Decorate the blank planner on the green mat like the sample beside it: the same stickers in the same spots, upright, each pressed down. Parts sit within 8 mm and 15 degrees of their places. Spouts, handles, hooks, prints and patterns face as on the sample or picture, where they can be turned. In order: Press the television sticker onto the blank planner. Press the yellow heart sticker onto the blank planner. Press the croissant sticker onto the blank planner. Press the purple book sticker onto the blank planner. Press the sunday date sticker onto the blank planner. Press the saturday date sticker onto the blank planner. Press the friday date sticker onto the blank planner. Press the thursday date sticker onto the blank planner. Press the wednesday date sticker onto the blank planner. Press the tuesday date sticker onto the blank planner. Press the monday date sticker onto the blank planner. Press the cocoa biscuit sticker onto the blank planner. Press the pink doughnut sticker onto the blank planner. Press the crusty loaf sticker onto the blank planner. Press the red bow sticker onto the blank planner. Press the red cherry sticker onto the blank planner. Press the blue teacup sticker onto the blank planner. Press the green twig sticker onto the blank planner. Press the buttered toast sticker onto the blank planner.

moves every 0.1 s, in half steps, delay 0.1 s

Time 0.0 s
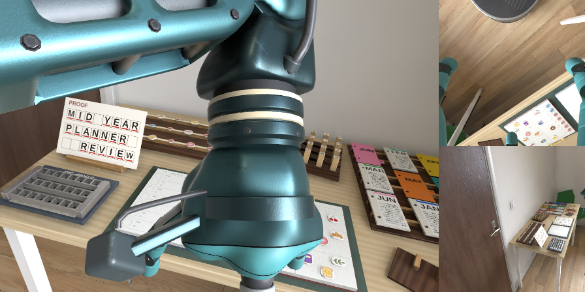C531 R509562288500600500488500599148t500416653i573542653m427542653e458500261

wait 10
B504500497
B513500491
B527500481
B539499472
B549498465
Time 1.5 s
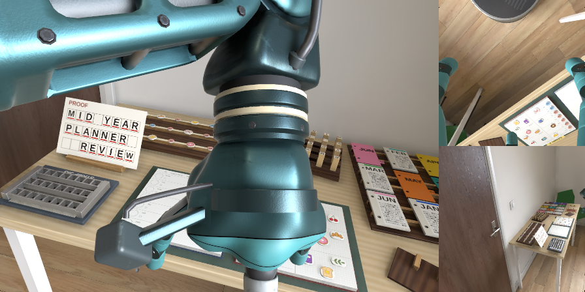C531 R511562292500600501491499600148t500416653i573542653m427542653e459500270

B557498461
B561498459
R501500499 B562498457
B560498458
B555498462
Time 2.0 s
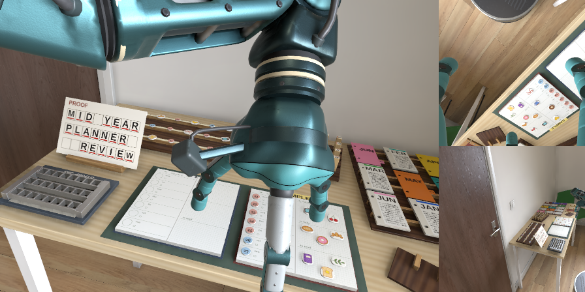C531 R521562314500600500508500600148t500416653i573542653m427542653e466500298

B547498467
B538499474
B526499483
R499498496 B512499492
hold
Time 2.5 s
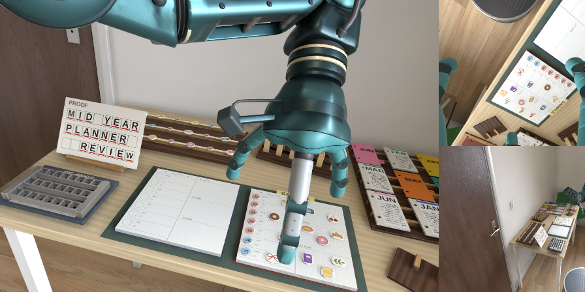C531 R528562324500600500517500599148t500416653i573542653m427542653e472500313

hold
hold
hold
hold
hold
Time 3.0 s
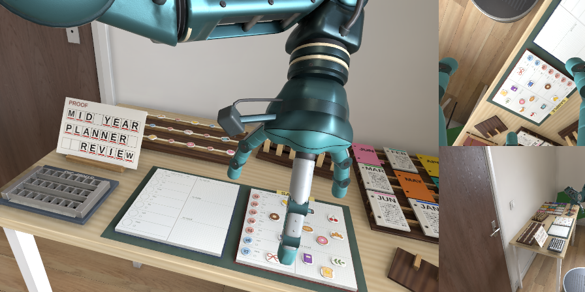C531 R528562323500600500517500599148t500416653i573542653m427542653e471500313

hold
hold
hold
R503508506506508500500 B500500500
R507516516511516497500
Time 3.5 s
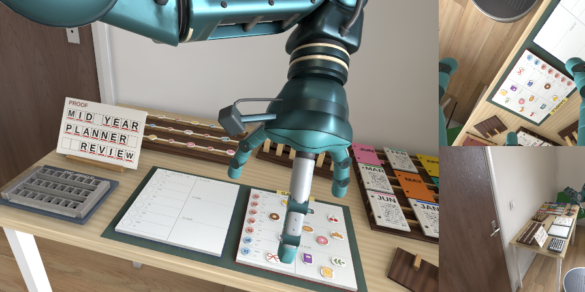C531 R528562324500600501518499598148t500416653i573542653m427542653e472500313

R511522523516524496500
R511524523520528497500
R511522520520530497500
R510520518518532498500
R509518520517532500500
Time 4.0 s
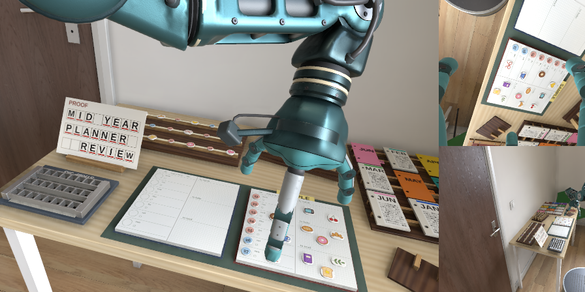C531 R531568330505599516541484590148t500416653i573542653m427542653e475499312

R509516520517532500500
R510514518516532501500
R510514516514532503500
R509512514514534503500
R507510513513534504500
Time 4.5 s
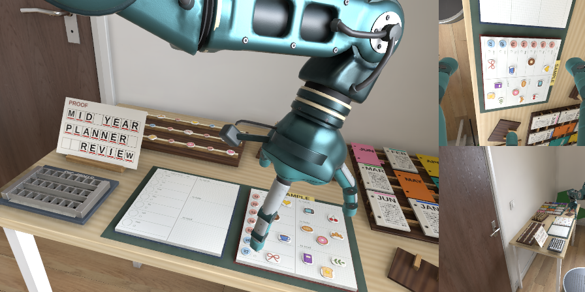C531 R534572335511596528567473569148t500416653i573542653m427542653e479497310

R506508511511534506500
R507508510511534506500
R507508510513534507500
R506506508511534508500
R507504507510534510500
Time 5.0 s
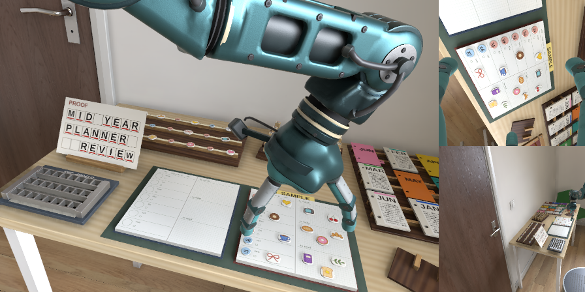C531 R536575338516593534587471540148t500416653i573542653m427542653e482496309

R507504507509532508500
R504504507509532508500
R503504506509532511500
R503502503509532511500
R503502503509532511500
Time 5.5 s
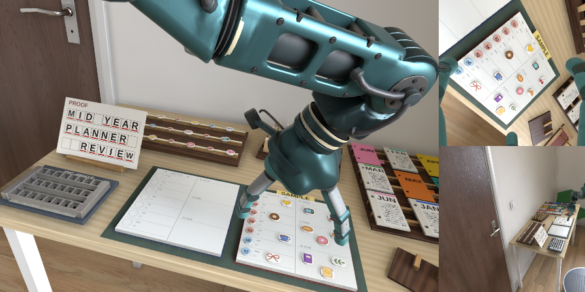C531 R537576340518592536597478509148t500416653i573542653m427542653e485494307

R503502503509532514500
R503500503507534516500
R501500504507532516500
R500500503507532516500
R501498501507532516500
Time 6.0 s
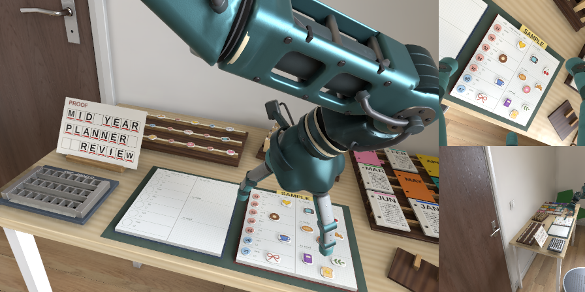C531 R538576341517591537596493474148t500416653i573542653m427542653e487493305

R501498501506530517500
R501496501506530517500
R501496501506530517500
R499498501507528518500
R499496501507528518500
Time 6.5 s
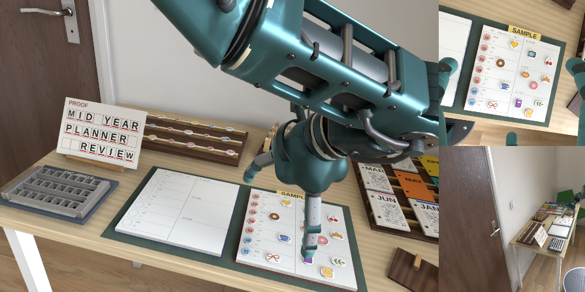C531 R538575342512592538584511447148t500416653i573542653m427542653e489491303

R499496501506524517500
R499496501504518513500
R501496501503510506500
hold
hold
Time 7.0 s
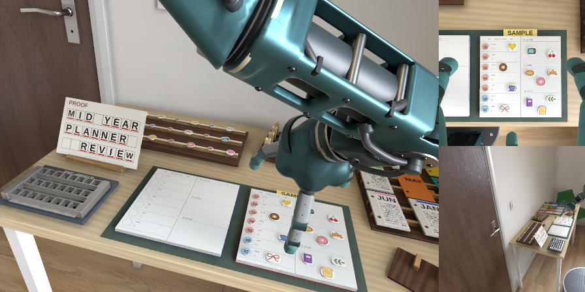C531 R538575342509591540574520436148t500416653i573542653m427542653e490491302

hold
R482494521501502499500
R462486544504506499500
R441478563506508497500
R432472574507508496500
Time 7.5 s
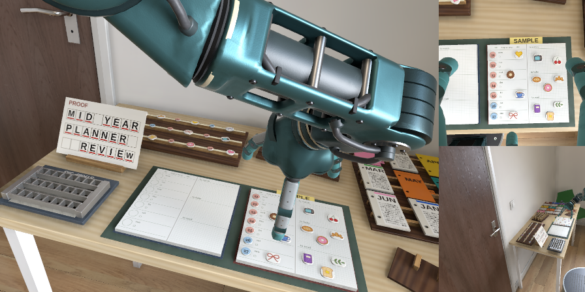C531 R531572350511590541572521434148t500416653i573542653m427542653e477499304

R431470578508510497500
R434470578508510497500
R435470577508510497500
R432470577510510496500
R431470578510510496500
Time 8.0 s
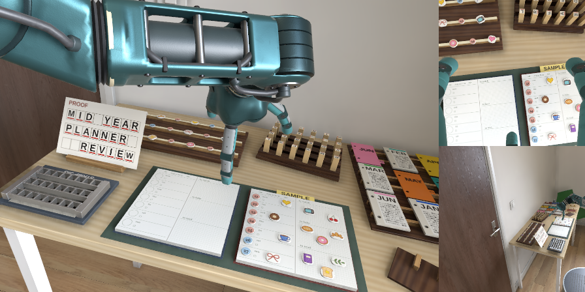C531 R511563374519587546566524429148t500416653i573542653m427542653e455506305

R430470580508508497500
R431470578508508497500
R435472577508510497500
R435472577510510496500
R432472577511508497500
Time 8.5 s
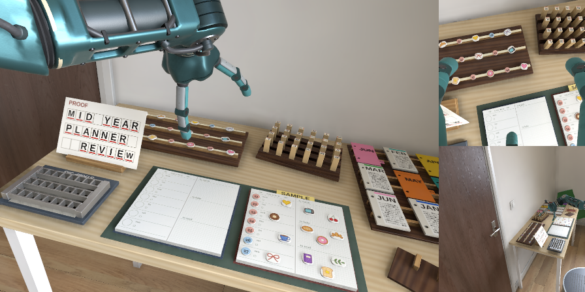C531 R494555394526583550560526425148t500416653i573542653m427542653e445508304

R432472577510508499500
R432472577508510497500
R432474580508510497500
R434474578508508497500
R445480561507506499500
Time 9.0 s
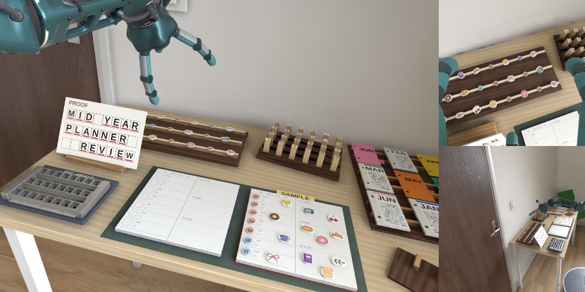C531 R476548415533578553554531422148t500416653i573542653m427542653e443507309

R462486541504504499500
R480492520
hold
hold
hold
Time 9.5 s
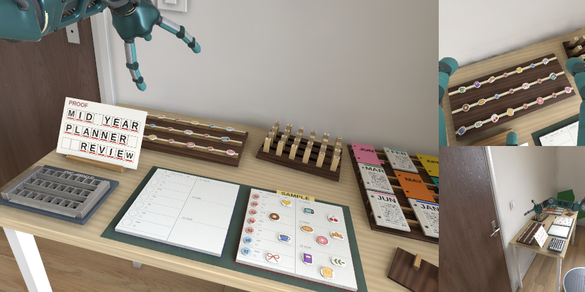C531 R471546421534577554553532421148t500416653i573542653m427542653e442507312

hold
hold
R518516501494502506500t500505500i495497500m505497500
R537534503487506510500t500511500i491495500m509495500
R551548505482506513500t500511500i490494500m510494500
R558558504479506516500t500509500i491495500m509495500
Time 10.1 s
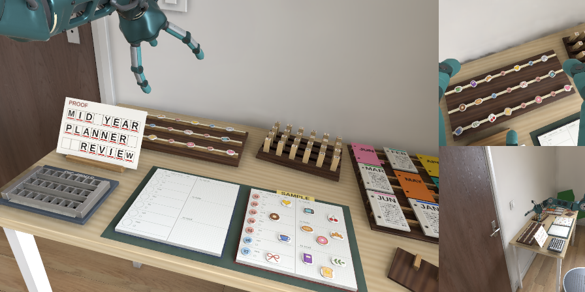C531 R476551421531582548549529418135t500424653i566538653m434538653e446505318

R561564501476508518500t500506500i491495500m509495500
R561566498476508518500t500505500i491495500m509495500
R558564498479508516500t500505500i491495500m509495500
R555562498480508514500t500507500i491495500m509495500
R544552498483506511500t500508500i490494500m510494500
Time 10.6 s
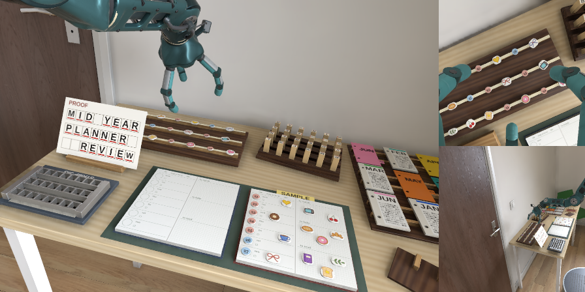C531 R492569421520594528539519410108t500434653i552530653m448530653e459497335

R533538498487504510500t500508500i490494500m510494500
R517522497t500508500i490494499m510494499
Rt500508500i490494494m510494494
Rt500508500i490494489m510494489
Rt500509499i489494485m511494485
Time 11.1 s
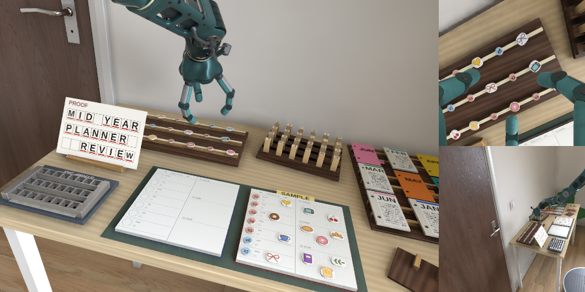C531 R498576420515597521536514408070t500448653i534520647m466520647e466490343

Rt500512494i490494489m510494489
Rt500512490i491495494m509495494
Rt500511487i492495498m508495498
Rt500512489i495497500m505497500
Rt500510493i496498500m504498500
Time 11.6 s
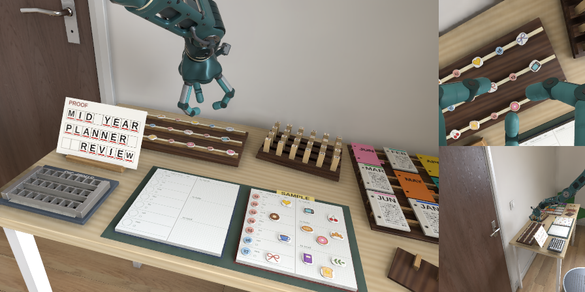C531 R498576420515597521536514408037t500467639i521512636m479512636e466490343

Rt500507497e499510496
Rt500505500e496518493
Rt500504500e494524492
R500498500t500499499i497499499m503499499e494526489
Rt500499500i500500501m500500501e494530489
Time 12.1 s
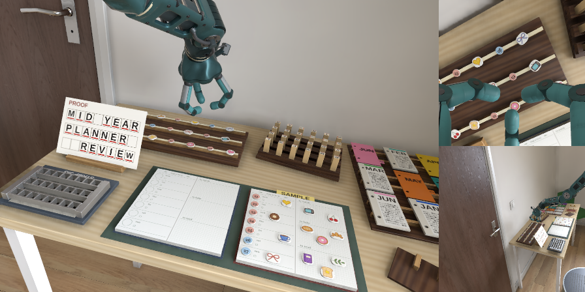C531 R497576420515597521536514408029t500476636i519511636m481511636e464494341

Rt500502499i499499499m501499499e494534489
Rt500506499i496498498m504498498e494538489
Rt500503500i501501500m499501500e493540490
Re494540492
Rt500499501e494542492
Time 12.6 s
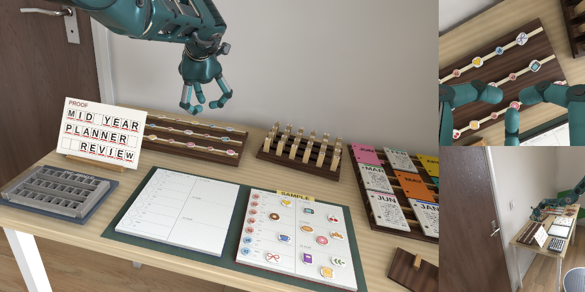C531 R497576420515597521536514408024t500479636i517510635m483510635e462504337

Re496544493
Re497544494
Re499542496
Re499540499
Re500540500
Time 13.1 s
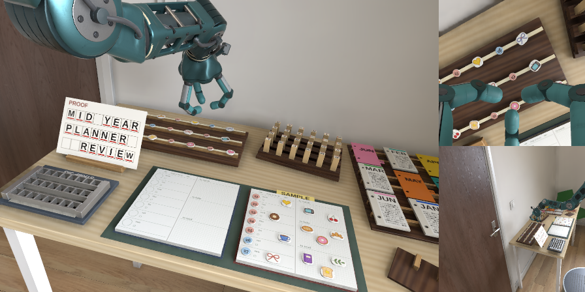C531 R497576420515597521536514408027t500478636i519511636m481511636e461516335

Re500540500
Re501538501
Re503536503
Re501536504
Re503536506
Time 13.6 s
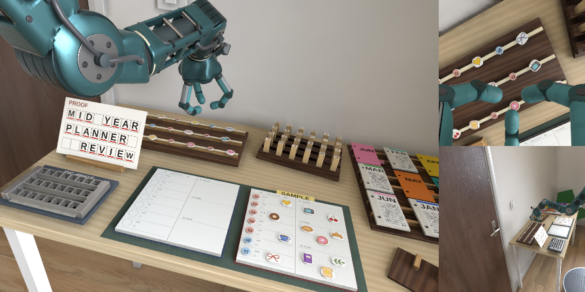C531 R497576420515597521536514408027t500478636i519511636m481511636e461527335

Re503536506
Re504536507
Re504536507
Re506534508
Re506532508
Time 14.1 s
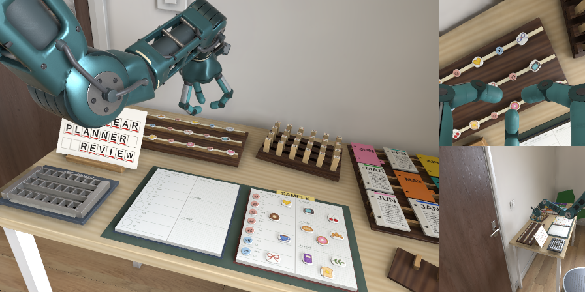C531 R497575420515597521536514408027t500478636i519511636m481511636e462537337

Re506532508
Re506532511
Re507532513
Re507532513
Re507530513
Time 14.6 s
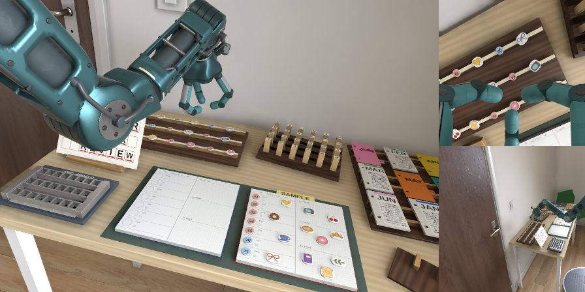C531 R497575420515597521536514408027t500478636i519511636m481511636e463546339

Re507528513
R501500501e506522511
Re506518508
Re504514507
Re503512506
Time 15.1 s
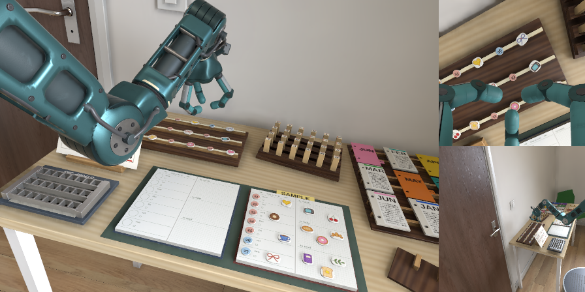C531 R498576420515597521536514408027t500478636i519511636m481511636e465552341

R500502500
Re501508504
hold
hold
hold
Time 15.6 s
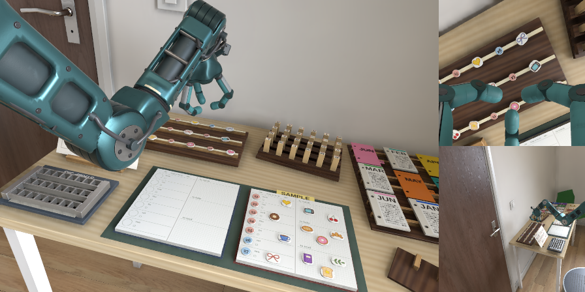C531 R498576420515597521536514408027t500478636i519511636m481511636e465554342

hold
R516520499493502504500
R534540500486504511500
R552556501479506516500
R562564503477506517500
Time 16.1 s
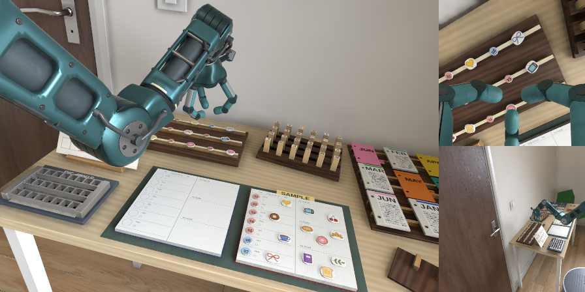C531 R502581420510599513534509406027t500478636i519511636m481511636e471549345

R551556503482506516500
R537540500487504510500
R518520498493502504500
hold
hold
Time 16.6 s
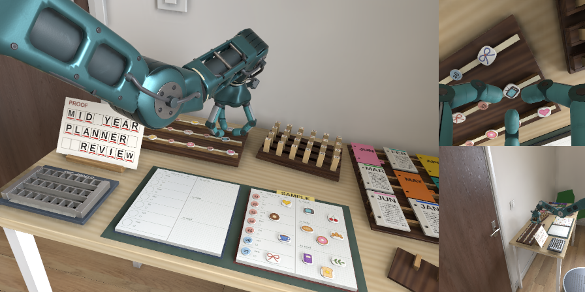C531 R512592420499600499529500404027t500478636i519511636m481511636e478540350

hold
R499516499
R497528497
R497524497
R499514499
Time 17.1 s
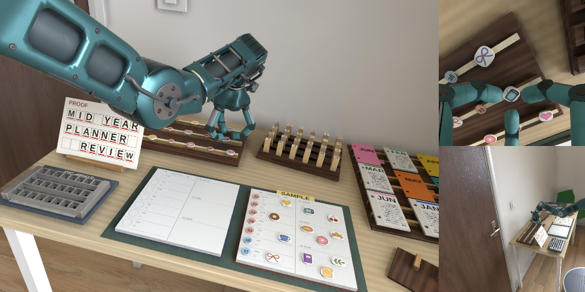C531 R512596419500600500529500404027t500478636i519511636m481511636e478541350

R499508499
R500504500
R500504500
hold
hold
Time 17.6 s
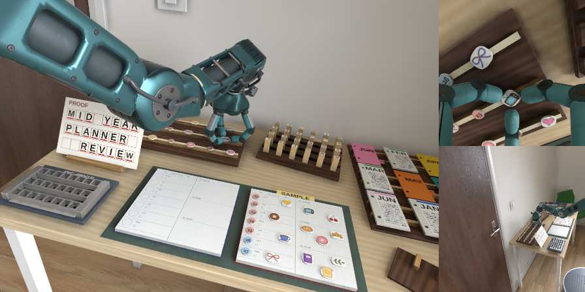C531 R512597419500600500529500404027t500478636i518511635m481511636e478541350

Ri501500501
R500504500i501500502
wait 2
R500502500501500507500
R500502500501500513500t500503500i499499502m502499500
R500502500501500510500t500505500i497498501m504498500
Ri496498501
Rt500504500i496498500m504498500
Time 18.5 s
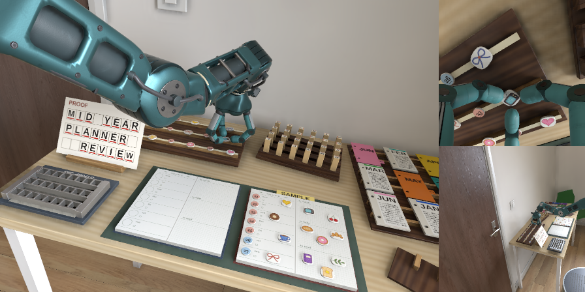C531 R512597419495600501529503404021t500481636i516510636m483510636e480539350

Rt500500499i499500499m501499499
Rt500502498i498499498m503498498
Rt500503497i496498497m504497496
hold
Rt500504498i495497498m505497497
